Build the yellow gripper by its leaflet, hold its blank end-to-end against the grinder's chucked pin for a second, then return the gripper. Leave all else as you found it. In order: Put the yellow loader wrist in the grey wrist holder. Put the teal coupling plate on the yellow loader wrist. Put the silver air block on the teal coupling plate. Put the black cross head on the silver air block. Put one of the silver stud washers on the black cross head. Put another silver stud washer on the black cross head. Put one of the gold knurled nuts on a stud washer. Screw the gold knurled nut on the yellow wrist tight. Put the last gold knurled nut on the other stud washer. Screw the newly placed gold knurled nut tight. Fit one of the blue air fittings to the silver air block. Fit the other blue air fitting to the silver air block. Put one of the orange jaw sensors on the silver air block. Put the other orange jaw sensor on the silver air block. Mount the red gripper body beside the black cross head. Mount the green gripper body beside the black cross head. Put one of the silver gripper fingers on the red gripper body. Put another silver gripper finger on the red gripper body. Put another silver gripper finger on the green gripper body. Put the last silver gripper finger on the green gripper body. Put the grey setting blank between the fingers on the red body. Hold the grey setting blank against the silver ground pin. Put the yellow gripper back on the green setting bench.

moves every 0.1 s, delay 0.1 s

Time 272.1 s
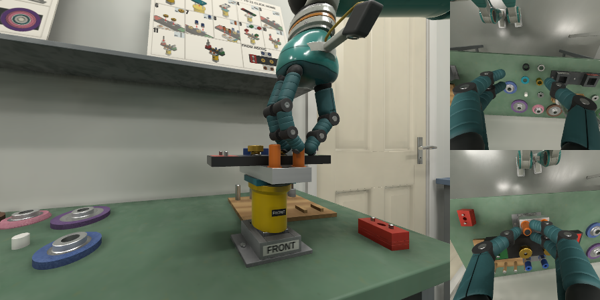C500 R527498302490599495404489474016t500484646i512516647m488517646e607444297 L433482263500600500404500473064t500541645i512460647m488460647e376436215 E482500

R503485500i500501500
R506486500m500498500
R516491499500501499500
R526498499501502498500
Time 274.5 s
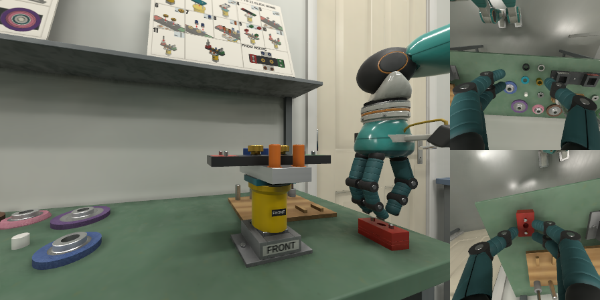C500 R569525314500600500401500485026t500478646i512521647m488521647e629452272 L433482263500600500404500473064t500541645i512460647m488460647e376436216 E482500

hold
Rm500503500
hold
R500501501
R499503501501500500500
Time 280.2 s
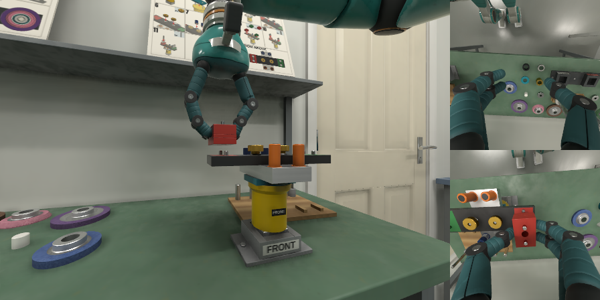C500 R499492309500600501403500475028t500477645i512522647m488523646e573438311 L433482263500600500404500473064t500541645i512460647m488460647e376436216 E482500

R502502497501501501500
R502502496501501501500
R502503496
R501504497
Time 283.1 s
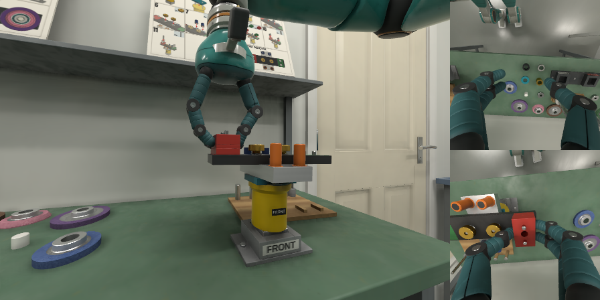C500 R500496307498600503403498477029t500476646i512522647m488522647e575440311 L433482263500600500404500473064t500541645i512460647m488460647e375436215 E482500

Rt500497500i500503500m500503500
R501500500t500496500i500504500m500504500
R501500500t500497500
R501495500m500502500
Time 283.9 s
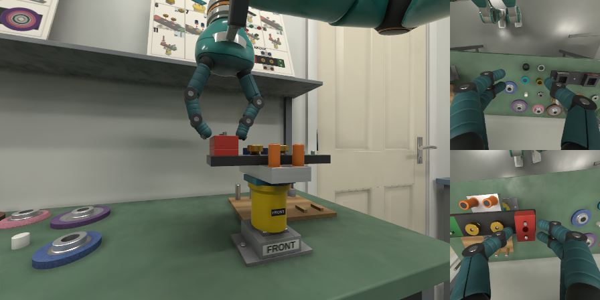C500 R500491306498600503403498477040t500471646i512528647m488528647e575438311 L433482263500600500404500473064t500541645i512460647m488460647e376436216 E482500

R517484501
R531486502
R543489503499500499500e539499484
R552492504
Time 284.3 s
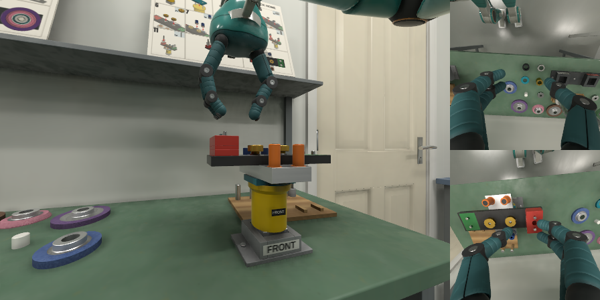C500 R508484307497600503403498477040t500471646i512528647m488528647e583437308 L433482263501600500404500473064t500541645i512460647m488460647e376436215 E482500

R556494505
R558498506499500499500
R557499506
R557500505
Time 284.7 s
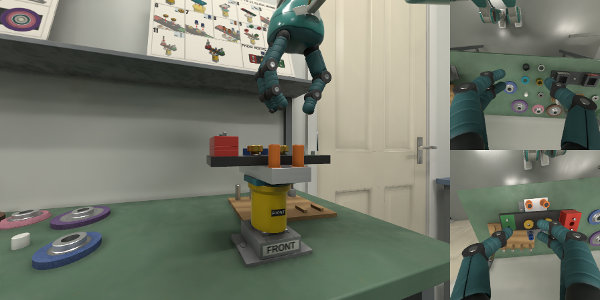C500 R534482309498600501403499477040t500471646i512528647m488528647e608442294 L433482263501600500404500473064t500541645i512460647m488460647e375436215 E482500

R556500504499500498500
R550500504
R542500504
R529501503
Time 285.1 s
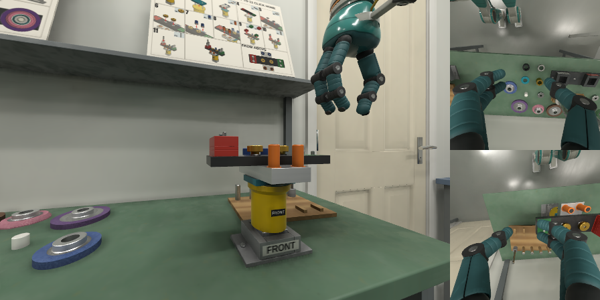C500 R554482311499600500403499476040t500471646i512528647m488528647e620446283 L433482263501600500404500473064t500541645i512460647m488460647e375436215 E482500

R517501502
R508500501
hold
hold
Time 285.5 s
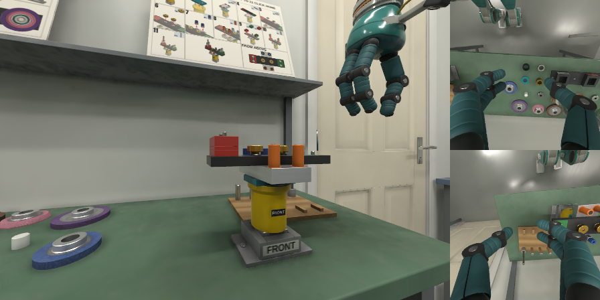C500 R563482312500600500403500476040t500471646i512528647m488528647e625448277 L433482263501600500404500473064t500541645i512460647m488460647e375436215 E482500

hold
B500501500
B500505499
B500511498
B501518497
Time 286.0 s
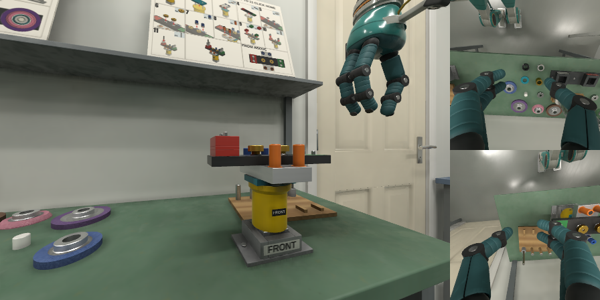C500 R563482312500600500403500477040t500471646i512528647m488528647e625448277 L433482263500600500404500473064t500541645i512460647m488460647e376436215 E482500

B501523496
B501527496
B502531495
B502534495
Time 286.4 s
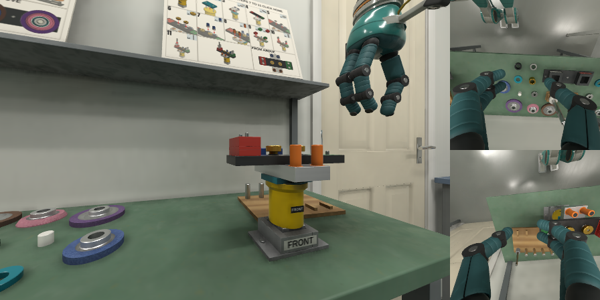C500 R563482312500600500403500477040t500471646i512528647m488528647e626448278 L433482263500600500404500473064t500541645i512460647m488460647e377436216 E482500

B502535494
B501535494
B501535494
B501534495
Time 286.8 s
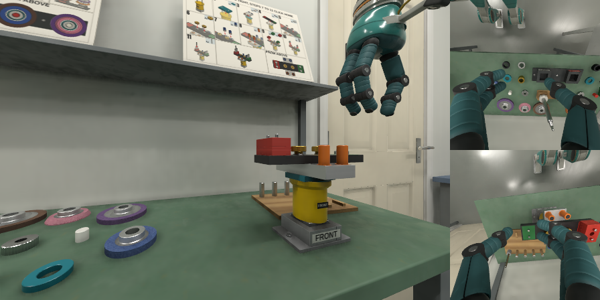C500 R563482312500600500403500477040t500471646i512528647m488528647e626448278 L433482263500600500404500473064t500541645i512460647m488460647e377436216 E482500

B502531495
B502527496
B501523496
B501518497
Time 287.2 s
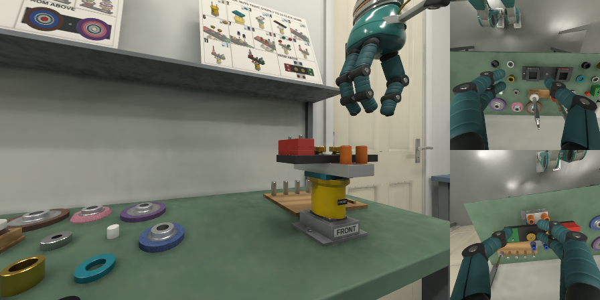C500 R563482312500600500403500477040t500471646i512528647m488528647e626448278 L433482263501600500404501473064t500541645i512460647m488460647e377436216 E482500

B500512498
B500506499
hold
hold
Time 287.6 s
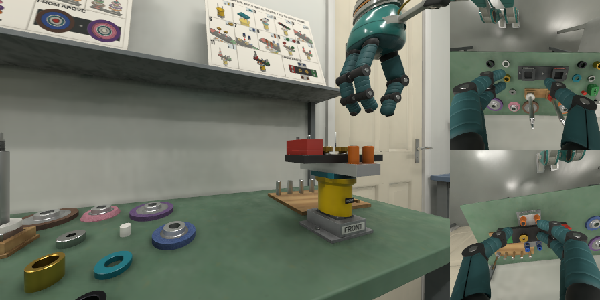C500 R563482312500600500403500477040t500471646i512528647m488528647e625448277 L433482263501600500404501473064t500541645i512460647m488460647e376436216 E482500

hold
hold
L498501500
L494503501500497500500
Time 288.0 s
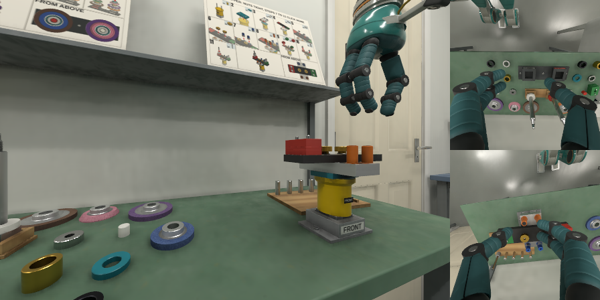C500 R563482312500600500403500477040t500471646i512528647m488528647e625448277 L433482263500600500404500473064t500541645i512460647m488460647e376436216 E482500

L488506502500493500500
L476511503500486500500
L464516504500480500500
L454520505500475500500
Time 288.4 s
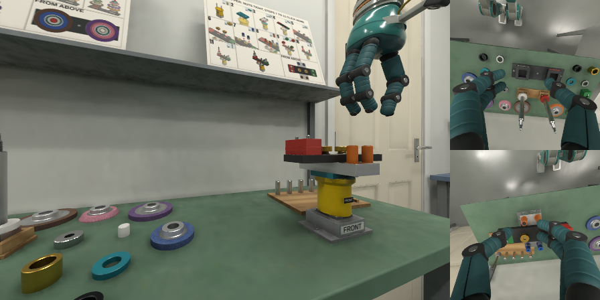C500 R563482312500600500403500477040t500471646i512528647m488528647e624448277 L423487264501600500411500455064t500541645i512460647m488460647e373441209 E482500

L448523507500471500500
L445525507500469500500
L445525507500470500500
L445525508500470501500
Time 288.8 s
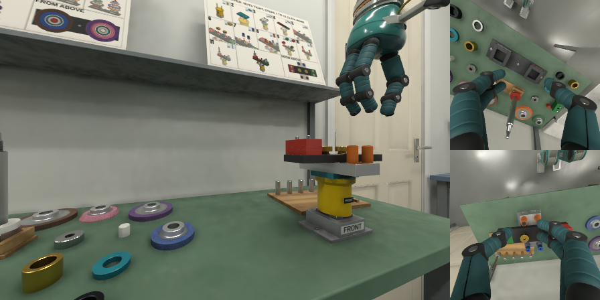C500 R563482312500600500403500477040t500471646i512528647m488528647e625448277 L402496266501600500435500424064t500541645i512460647m488460647e370447200 E482500

L445525508500469501500
L445525508501469501500
L445525507501470501500
L445524507500470501500
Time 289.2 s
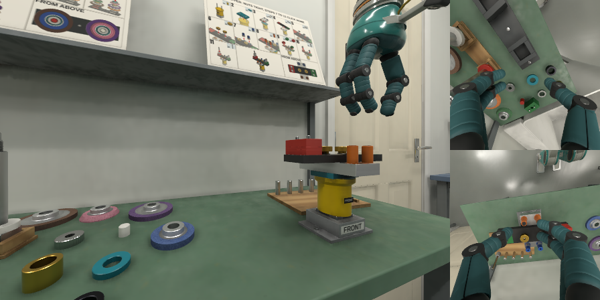C500 R563482312500600500403500477040t500471646i512528647m488528647e625448277 L376508269501600500480500402064t500541645i512460647m488460647e369451195 E482500

L445524508500470500500
L445525509501470500500
L446525508501470501500e499501516
L452522507500473501500
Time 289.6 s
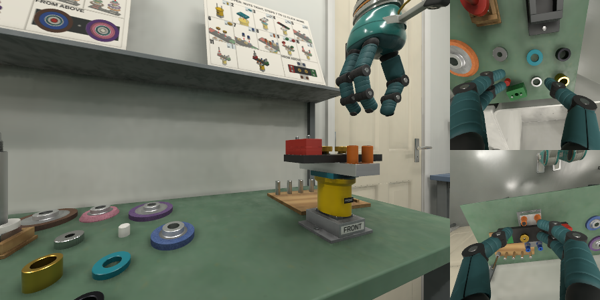C500 R563482312500600500403500477040t500471646i512528647m488528647e625448277 L352519272501600499525499403064t500541645i512460647m488460647e368453200 E482500

L459517507501477501500
L471513505500484501500
L482508504500490501500
L492503503501495500500
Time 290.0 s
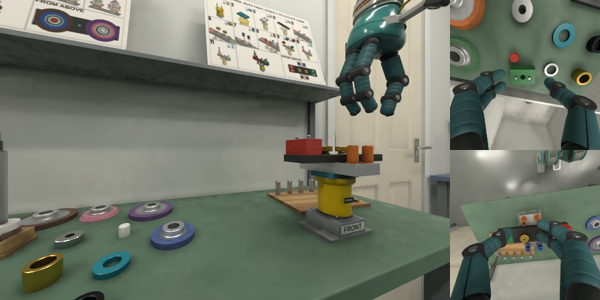C500 R563482312500600500403500477040t500471646i512528647m488528647e625448277 L339525274500600499548499412064t500541645i512460647m488460647e368454205 E482500

hold
hold
L501500500
hold
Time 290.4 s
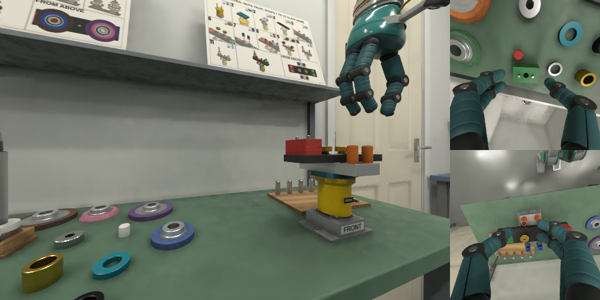C500 R563482312500600500403500477040t500471646i512528647m488528647e624448277 L338525274500600500550500414064t500541645i512460647m488460647e368454207 E482500

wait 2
L500501500
L500503499
L500506499
L499509499
L500513499499500501500
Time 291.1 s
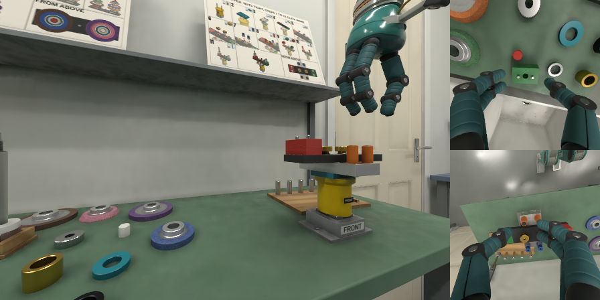C500 R563482312500600500403500477040t500471646i512528647m488528647e624448277 L338527274500600500550500414064t500541645i512460647m488460647e368454206 E482500

L500514499
L500513500500500500500
L500511500
L500507500
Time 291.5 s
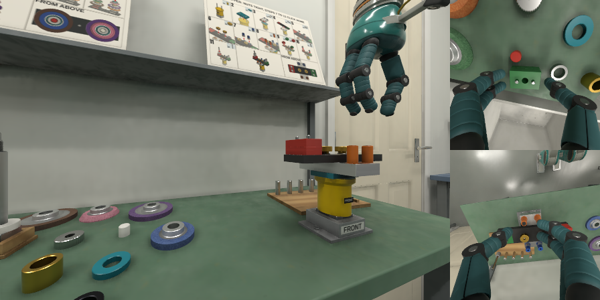C500 R563482312500600500403500477040t500471646i512528647m488528647e624448277 L338532273500600499550500414064t500541645i512460647m488460647e368455207 E482500

L500504500
hold
L500501500
hold
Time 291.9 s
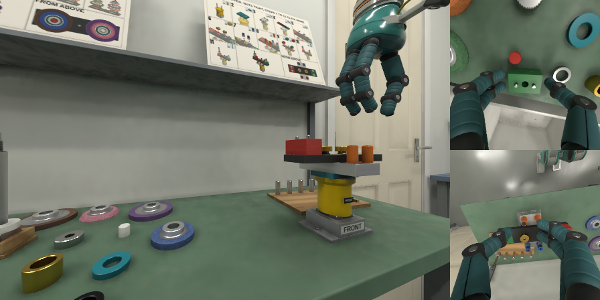C500 R563482312500600500403500477040t500471646i512528647m488528647e624448277 L338534273500600500550500414064t500541645i512460647m488460647e367456208 E482500

hold
Lt500496500i500504500m500504500
Lt500495500i500505500m500505500
Lt500495500i500505500m500505500
Lt500495500i500505500m500505500
Lt500495500i500505500m500505500
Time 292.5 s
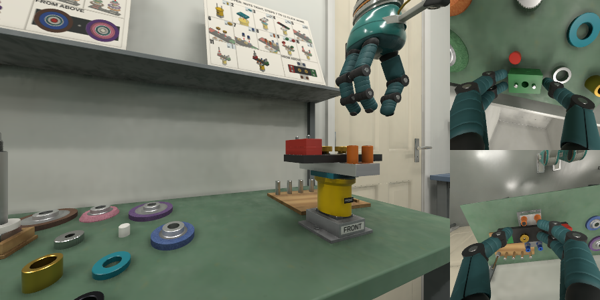C500 R563482312500600500403500477040t500471646i512528647m488528647e624448277 L338534273500600500550500414056t500537645i512464647m488464647e367456208 E482500

Lt500495500i500505500m500505500
Lt500500501i500505500m500505500
Lt500496499i500503499m500503499
Lt500488497i500508498m500508498
Lt500480494i500513497m500513497
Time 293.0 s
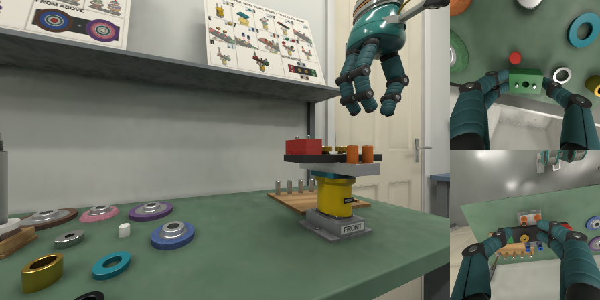C500 R563482312500600500403500477040t500471646i512528647m488528647e624448277 L338534273500600500550500414049t500534646i512468647m488468647e367456208 E482500

L500499500t500479495i500514497m500514497
L500494500t500480495i500516497m500516497
L501487500
L506480499
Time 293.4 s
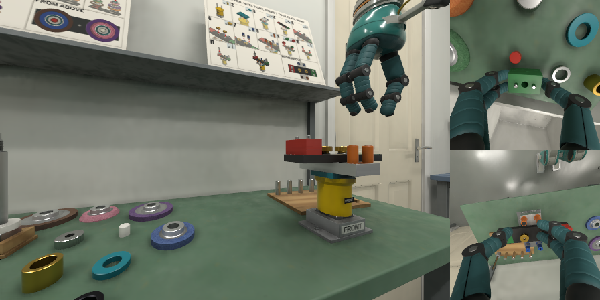C500 R563482312500600500403500477040t500471646i512528647m488528647e625448277 L338533273500600500550500414046t500532645i512468646m488468647e368456207 E482500

L514474498i500516496m500516496
L528471496500502500500
L541470496
L551473496500502500500
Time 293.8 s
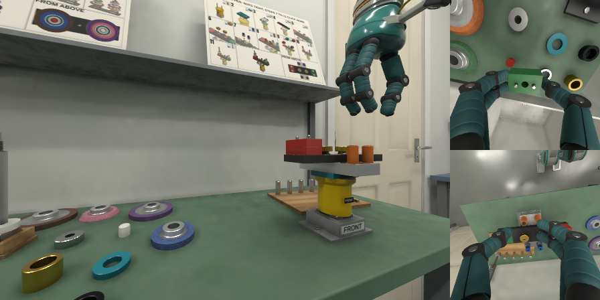C500 R563482312500600500403500477040t500471646i512528647m488528647e625448277 L346522272499600500549500413046t500532645i512469647m488469647e368453202 E482500

L556477497500502499500
L558480500499502499500
L560482502499502499500
L561484503500503499500
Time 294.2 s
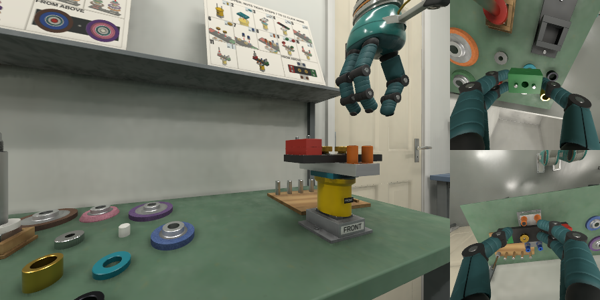C500 R563482312500600500403500477040t500471646i512528647m488528647e625448277 L370512272499600500547500412046t500532645i512469646m488469647e369452197 E482500

L560485505500503499500e502491515
L560486507499502499500e503488523
L560486509499502499500
L559487510499502499500
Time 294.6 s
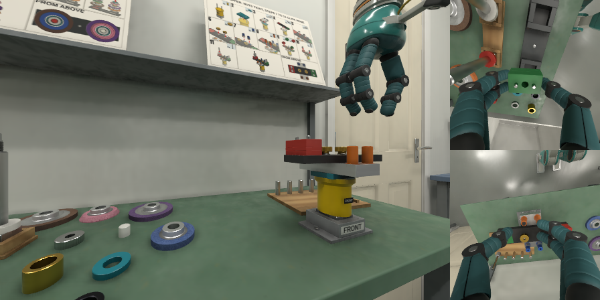C500 R563482312500600500403500477040t500471646i512528647m488528647e624448277 L400505275499600500543500410046t500532645i512469646m488469647e370447207 E482500

L558487512500502499500
L558487513500502499500e514483541
L559487515500502499500e519480544
L558487516500502500500
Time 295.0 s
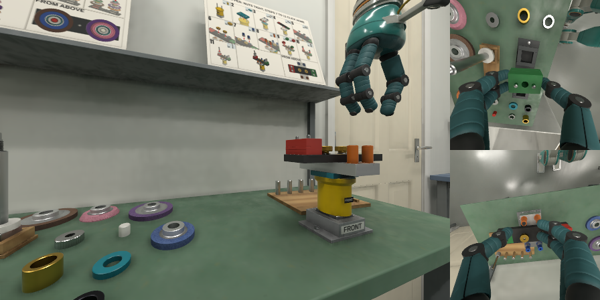C500 R563482312500600500403500477040t500471646i512528647m488528647e625448277 L422500280499600500541500409046t500532645i512469646m488469647e374442220 E482500

L557487517500502500500
L557488518500502499500
L558487519500503499500e536484542
L558487519e540484539
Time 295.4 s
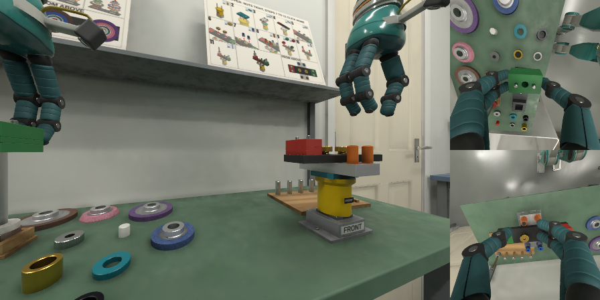C500 R563482312500600500403500477040t500471646i512528647m488528647e625448277 L450494289499600499537500407046t500532645i512469646m488469647e390433245 E482500

L557488519500502500500e544486536
L557489519501502499500e546489533
L557489519501502499500e548492530
L557489519500502500500e551494527
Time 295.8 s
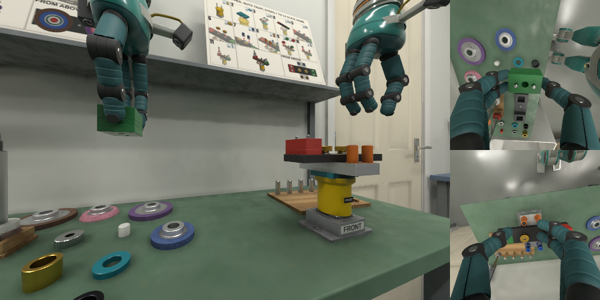C500 R563482312500600500403500477040t500471646i512528647m488528647e624448277 L471489296500600500535500406046t500532645i512469646m488469647e405428257 E482500

L557490519500503500500e554496524
L557490520e556498520
L557490520501502499500e557501516
L557490520501503499500e558504512
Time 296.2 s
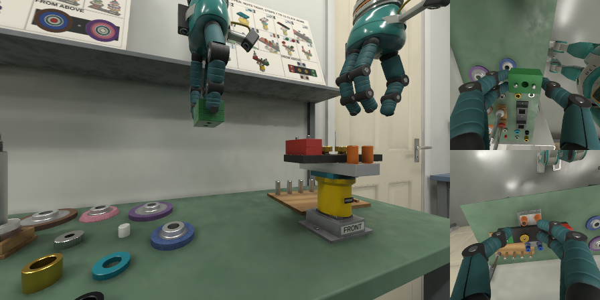C500 R563482312500600500403500477040t500471646i512528647m488528647e624448277 L499484306499600499531499405046t500532645i512469646m488469647e435427269 E482500

L556490519e561506508
L551491517501501500500e560507503
L544494515501501500500
L531494511
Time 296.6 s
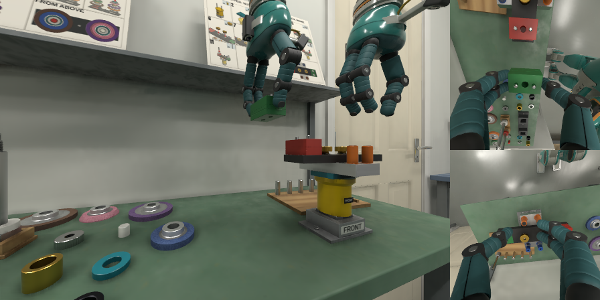C500 R563482312500600500403500477040t500471646i512528647m488528647e624448277 L519481313499600499529499404046t500532645i512469646m488469647e455429271 E482500

L518496507
L507498504
hold
hold
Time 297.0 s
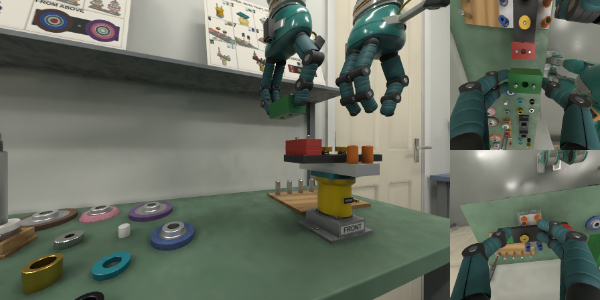C500 R563482312500600500403500477040t500471646i512528647m488528647e624448277 L526480315500600500529500404046t500532645i512469646m488469647e468433271 E482500

hold
B500497500
B500491500
B500485500
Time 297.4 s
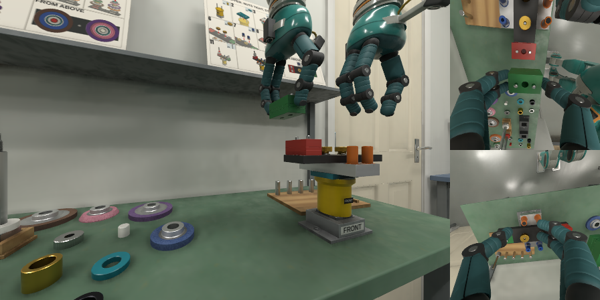C500 R563482312500600500403500477040t500471646i512528647m488528647e625448277 L526480315500600500529500404046t500532645i512469646m488469647e467433271 E482500

B500480500
B500475500
L501500500 B500471501
B500468501
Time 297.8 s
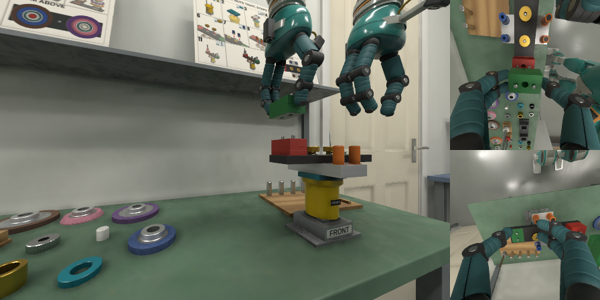C500 R563482312500600500403500477040t500471646i512528647m488528647e625448277 L526480315500600500529500404046t500532645i512469646m488469647e468433271 E482500

B500466500
B500464500
B500464500
B500466501
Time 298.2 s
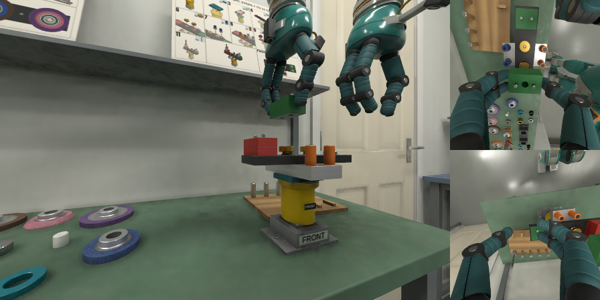C500 R563482312500600500403500477040t500471646i512528647m488528647e623448276 L526480315500600500529500404046t500532645i512469646m488469647e466433270 E482500

B500468501
B500471500
B500474500
B500479500
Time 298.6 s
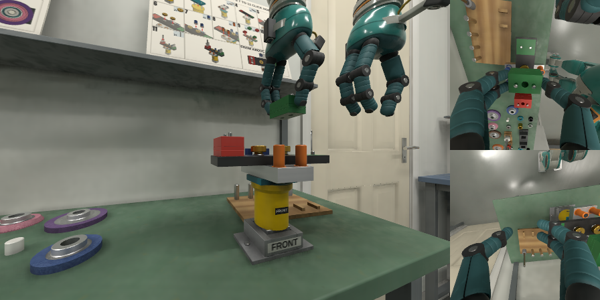C500 R563482312500600500403500477040t500471646i512528647m488528647e623448277 L526480315500600500529500404046t500532645i512469646m488469647e466433270 E482500

B500485500
B500491500
hold
hold
